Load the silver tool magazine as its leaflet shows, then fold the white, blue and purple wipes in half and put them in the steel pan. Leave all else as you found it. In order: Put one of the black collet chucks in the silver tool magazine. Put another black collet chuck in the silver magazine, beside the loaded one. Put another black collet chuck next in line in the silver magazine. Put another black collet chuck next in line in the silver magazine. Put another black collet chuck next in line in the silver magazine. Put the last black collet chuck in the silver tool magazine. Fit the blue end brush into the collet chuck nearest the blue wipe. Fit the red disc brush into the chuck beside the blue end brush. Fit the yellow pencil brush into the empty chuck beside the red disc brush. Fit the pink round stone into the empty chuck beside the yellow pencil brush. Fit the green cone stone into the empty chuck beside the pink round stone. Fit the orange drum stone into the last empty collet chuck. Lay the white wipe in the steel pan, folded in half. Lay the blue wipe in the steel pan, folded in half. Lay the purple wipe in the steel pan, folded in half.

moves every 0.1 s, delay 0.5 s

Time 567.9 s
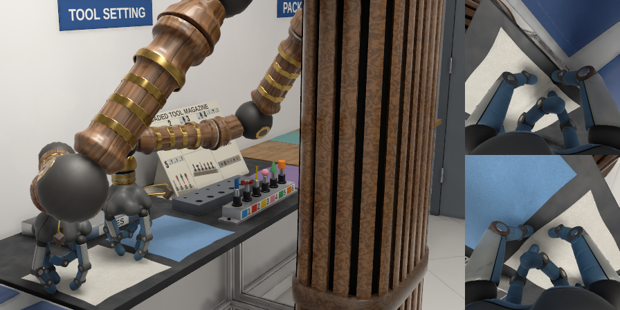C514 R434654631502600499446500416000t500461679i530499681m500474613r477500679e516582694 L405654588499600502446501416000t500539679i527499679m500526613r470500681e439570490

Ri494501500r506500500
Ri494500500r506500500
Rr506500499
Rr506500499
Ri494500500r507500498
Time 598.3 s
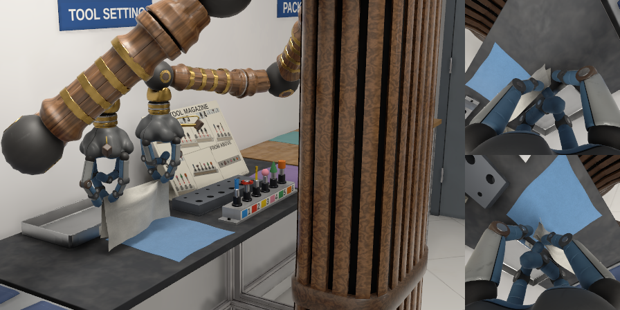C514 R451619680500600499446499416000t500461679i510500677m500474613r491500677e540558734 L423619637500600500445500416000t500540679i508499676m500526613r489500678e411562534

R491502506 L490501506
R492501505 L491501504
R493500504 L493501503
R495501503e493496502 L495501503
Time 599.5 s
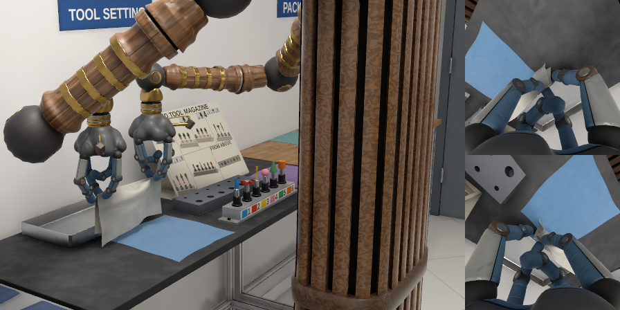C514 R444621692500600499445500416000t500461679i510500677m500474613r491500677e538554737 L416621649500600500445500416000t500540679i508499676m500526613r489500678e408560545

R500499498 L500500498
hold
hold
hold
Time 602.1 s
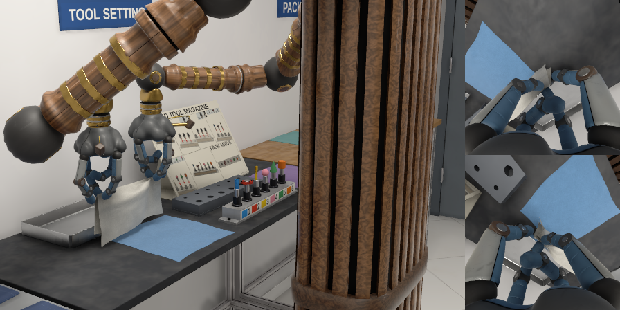C514 R444621692500600500445500416000t500461679i510500677m500474613r491500677e538555737 L416622649500600500445500416000t500540679i509499676m500526613r490500678e408560545

hold
hold
hold
hold
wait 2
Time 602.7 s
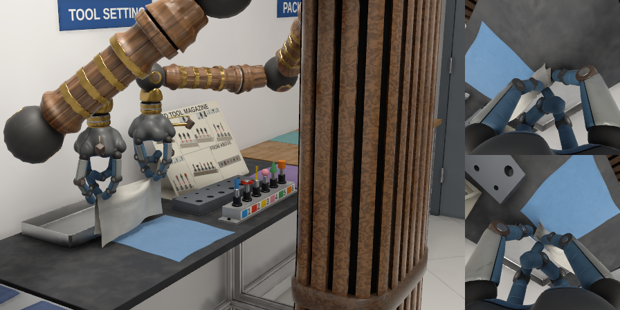C514 R444621692500600500445500416000t500461679i510500677m500474613r491500677e538555737 L416622649500600500445500416000t500540679i509499676m500526613r490500677e408560545

hold
hold
hold
hold
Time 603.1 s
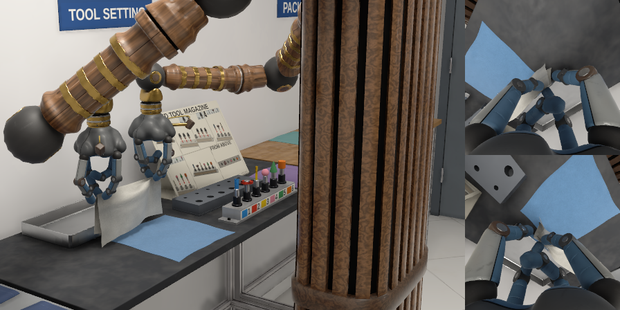C514 R444621692500600499445500416000t500461679i510499677m500474613r491500677e538555737 L416622649500600500445500416000t500540679i509499676m500526613r490500677e408560545

hold
hold
hold
hold
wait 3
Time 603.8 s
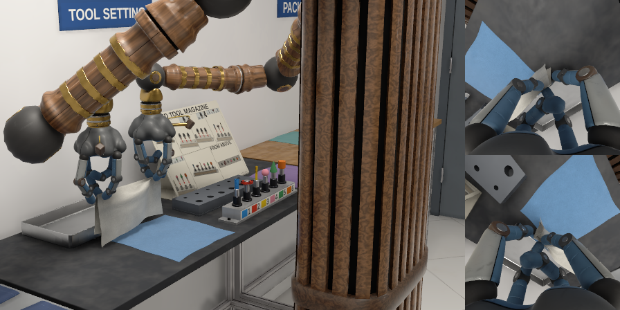C514 R444621692500600500445500416000t500461679i510499677m500474613r491500677e538555737 L416622649500600500445500416000t500540679i509499676m500526613r490500677e408560545

hold
hold
hold
hold
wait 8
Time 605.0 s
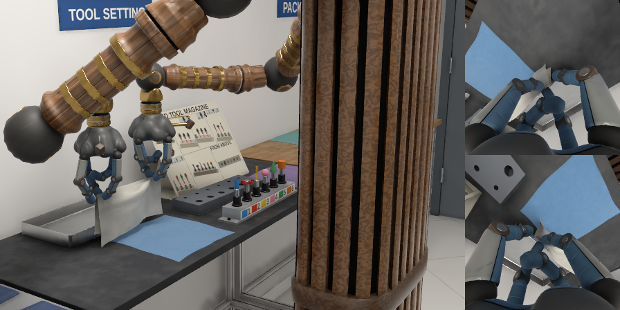C514 R444621692500600500445500416000t500461679i510499677m500474613r491500677e538555737 L416622649500600500445500416000t500540679i509499676m500526613r490500677e408560545

hold
hold
hold
hold
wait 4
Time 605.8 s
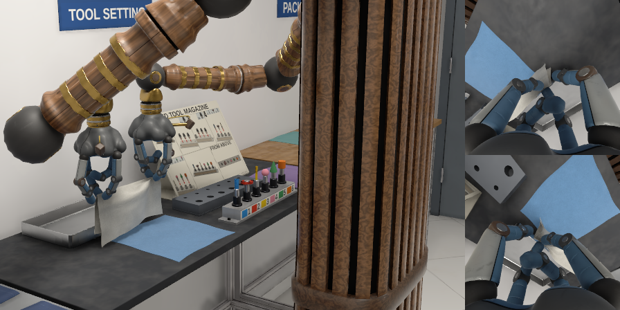C514 R444621692500600499445500416000t500461679i510499677m500474613r491500677e538555737 L416622649500600500445500416000t500540679i509499676m500526613r490500677e408560545

hold
hold
hold
hold
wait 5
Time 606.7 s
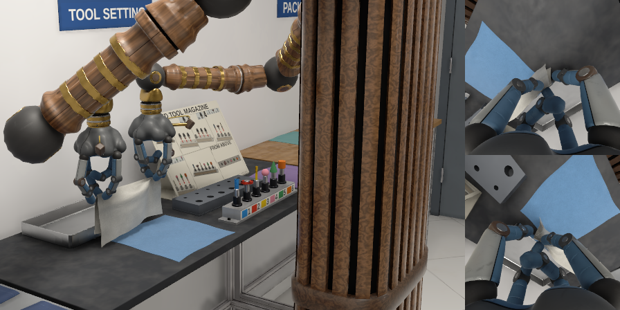C514 R444621692500600500445500416000t500461679i510499677m500474613r491500677e538555737 L416622649500600500445500416000t500540679i509499676m500526613r490500677e408560545

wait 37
R500498499 L501497499
R500496499 L501496499
R500494500 L500494500
R500492500 L500492500
R500490500 L500490500
R500489500 L500489500
R499488500 L500487500
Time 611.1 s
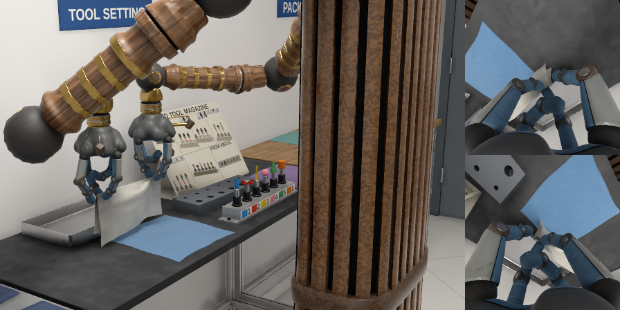C514 R444621692500600499445500416000t500461679i510499677m500474613r491500677e538554737 L416621649500600500445500416000t500540679i510499677m500526613r490500677e408560545

R498487501 L499486500
R495487502 L496485501
R491489504501500501500 L494486503501500501500e488482505
R488493507502500502500 L491489506501500502500e483475505
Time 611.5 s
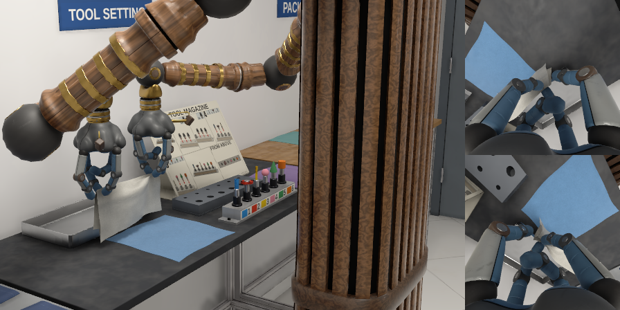C514 R444618692500600500446500416000t500461679i510499677m500474613r491500677e537553737 L416618649500600500445500416000t500540679i510499677m500526613r490500677e407559546

R486496509502500503500 L487493508502500503500e488481505
R485498509502500504500 L485497509503500504500e494490505
R485499510503500505500 L484498509503500504500
R484499510503500505500 L483499510503500504500
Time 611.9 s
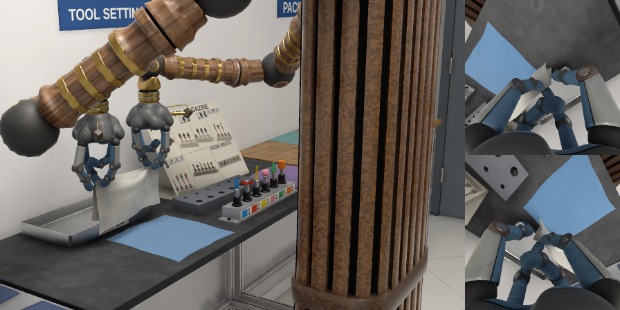C514 R442613693500600499446500416000t500461679i509499677m500474613r491500677e536551738 L415612650500600500445500416000t500540679i510499677m500526613r490500677e406557547

R483499510503500505500 L483499511503500505500
R483499510503500505500 L483499510503500505500
R483499511503500505500 L483499511503500505500
R483499511503500505500 L482500511503500505500
